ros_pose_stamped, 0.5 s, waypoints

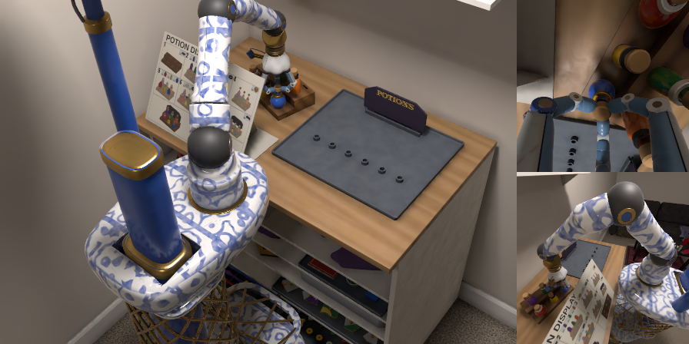R 540 187 86, 1 1 -100, 95 -30 1, 19, tips 0 -19 132, 14 9 132, -15 9 132. Base. Camera -722 -920 1409, 50 49 -71, 64 -76 -7
pose: {position: {x: 0.5397, y: 0.1868, z: 0.0862}, orientation: {x: -0.806, y: -0.592, z: -0.005, w: 0.000}}
gripper: {position: 0.0193}
thumb: {thumb_x: 0.0000, thumb_y: -0.0190, thumb_z: 0.1317}
index: {index_x: 0.0137, index_y: 0.0086, index_z: 0.1318}
middle: {middle_x: -0.0150, middle_y: 0.0094, middle_z: 0.1319}
base: {forward: 0.0000, left: 0.0000, turn_left: 0.000}

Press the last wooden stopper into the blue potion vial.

pose: {position: {x: 0.5398, y: 0.1871, z: 0.0740}, orientation: {x: -0.806, y: -0.592, z: -0.005, w: 0.000}}
gripper: {position: 0.0044}
thumb: {thumb_x: 0.0000, thumb_y: -0.0099, thumb_z: 0.1257}
index: {index_x: 0.0018, index_y: 0.0027, index_z: 0.1236}
middle: {middle_x: -0.0020, middle_y: 0.0014, middle_z: 0.1228}
base: {forward: 0.0001, left: 0.0001, turn_left: 0.000}
